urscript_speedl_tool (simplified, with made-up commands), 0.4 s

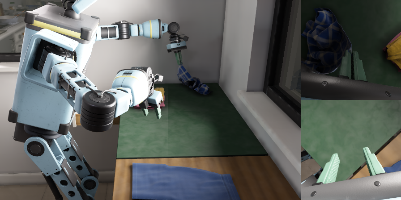R 8 563 1223, 21 91 36, 87 0 -50, 50. L 178 540 1914, 21 95 -24, -85 5 -53, 2. Base. Camera 1533, 0 38 93, 100 0 0

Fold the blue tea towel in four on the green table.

right: speedl(in_tool([0.000, 0.000, 0.000, 0.00, 0.00, 0.00]), a=5)
right: rq_move(138)
left: speedl(in_tool([0.100, -0.040, -0.136, 0.11, 0.38, 0.06]), a=5)
left: rq_move(243)
set_base([0.000, 0.000, 0.000])
